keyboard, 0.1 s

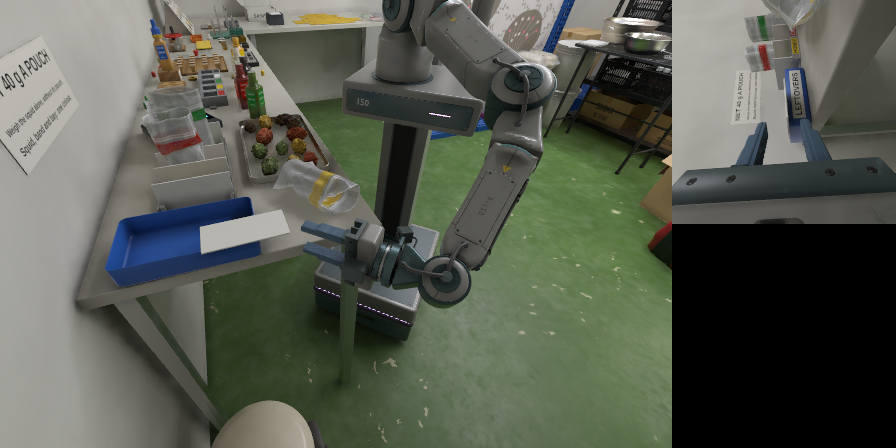R -43 365 377, -91 0 42, 0 100 0, 40. Base. Camera 1236, 0 66 75, 100 0 0

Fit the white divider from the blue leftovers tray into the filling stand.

> a12 f1 w6
